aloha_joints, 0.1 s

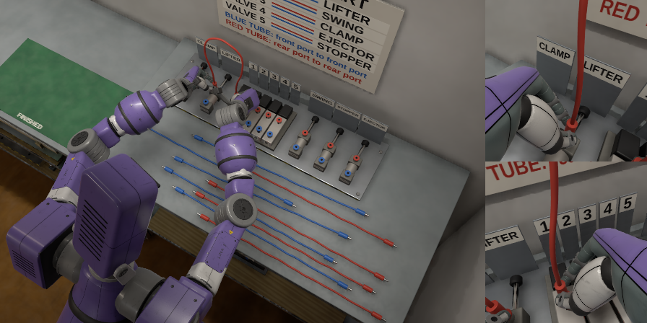R joints 108 -1 -65 43 37 -52 92, 771 75 82, 28 60 -75, 86 -50 -8, 1, tips 13 35 124, 17 57 125, 7 45 62, -10 43 56. L joints 99 29 -57 68 35 -59 96, 771 169 83, 43 -50 -75, -71 -70 6, 1, tips 13 -34 124, 16 -57 126, 7 -45 63, -10 -44 56. Torso joints 360. Base. Camera 14 -446 1482, 36 25 -90, 51 -86 -3
[1.727, 0.505, -0.990, 1.185, 0.606, -1.034, 1.676, 0.01, 0.013, -0.034, 0.124, 0.016, -0.057, 0.126, 0.007, -0.045, 0.063, -0.010, -0.044, 0.056, 1.877, -0.019, -1.135, 0.743, 0.654, -0.912, 1.609, 0.01, 0.013, 0.035, 0.124, 0.017, 0.057, 0.125, 0.007, 0.045, 0.062, -0.010, 0.043, 0.056, 0.360, 0.000, 0.000, 0.000]

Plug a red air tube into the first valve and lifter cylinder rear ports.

[1.712, 0.497, -0.994, 1.167, 0.600, -1.018, 1.674, 0.00, 0.017, -0.064, 0.111, 0.021, -0.028, 0.111, 0.007, -0.045, 0.063, -0.010, -0.044, 0.056, 1.866, -0.035, -1.138, 0.704, 0.654, -0.888, 1.597, 0.00, 0.017, 0.066, 0.110, 0.022, 0.029, 0.110, 0.007, 0.045, 0.062, -0.010, 0.043, 0.056, 0.359, 0.000, 0.000, 0.000]
